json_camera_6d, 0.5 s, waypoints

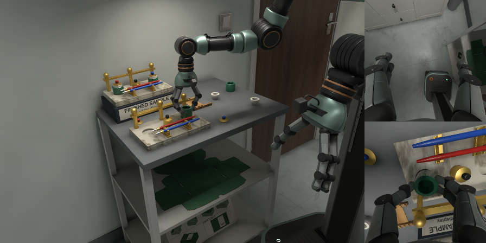R 17 -53 1104, 3 93 38, -91 18 -38, 37, tips 0 -28 145, 12 26 146, -12 27 146. L 240 85 588, -35 88 32, -29 -43 85, 126, tips 0 75 145, 12 -74 147, -12 -74 147. Base. Camera 534, -6 -88 -46
{"right": {"position": [0.017, -0.053, 1.104], "rotation": [0.418, 0.331, -0.846, -0.908, 0.179, -0.378], "gripper": 0.037, "thumb": [0.000, -0.028, 0.145], "index": [0.012, 0.026, 0.146], "middle": [-0.012, 0.027, 0.146]}, "left": {"position": [0.240, 0.085, 0.588], "rotation": [-0.891, -0.200, -0.408, -0.295, -0.429, 0.854], "gripper": 0.126, "thumb": [0.000, 0.075, 0.145], "index": [0.012, -0.074, 0.147], "middle": [-0.012, -0.074, 0.147]}, "base": [0.000, 0.000, 0.000]}

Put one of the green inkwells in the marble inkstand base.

{"right": {"position": [0.018, -0.047, 1.108], "rotation": [0.419, 0.335, -0.844, -0.908, 0.171, -0.383], "gripper": 0.023, "thumb": [0.000, -0.012, 0.140], "index": [0.012, 0.014, 0.143], "middle": [-0.012, 0.014, 0.142]}, "left": {"position": [0.240, 0.085, 0.588], "rotation": [-0.891, -0.199, -0.408, -0.295, -0.430, 0.853], "gripper": 0.126, "thumb": [0.000, 0.075, 0.145], "index": [0.012, -0.074, 0.147], "middle": [-0.012, -0.074, 0.147]}, "base": [0.000, 0.000, 0.000]}
